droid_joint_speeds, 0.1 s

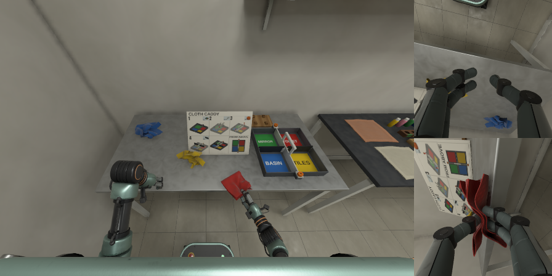R joints -22 6 71 145 -35 31, 415 -202 816, 92 34 -21, -19 -7 -98, 0, tips 0 -8 145, 12 7 147, -12 8 146. L joints -9 4 130 4 -109 -77, 385 247 987, 21 0 -98, -17 98 -4, 20, tips 0 19 146, 12 -18 146, -12 -18 146. Torso joints 851. Base. Head 0 49. Camera 130 0 1610, 66 0 -75, 0 -100 0

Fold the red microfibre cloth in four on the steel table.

[0.00, 0.00, 0.00, 0.00, 0.00, 0.00, 1.00, 0.000, -0.040, 0.010, 0.000, 0.050, 0.010, 0.000, 0.030, 0.010, 0.00, 0.00, 0.00, 0.00, 0.00, 0.00, 0.84, 0.000, 0.000, 0.000, 0.000, 0.000, 0.000, 0.000, 0.000, 0.000, 0.000, 0.000, 0.000, 0.00, 0.00, 0.00]
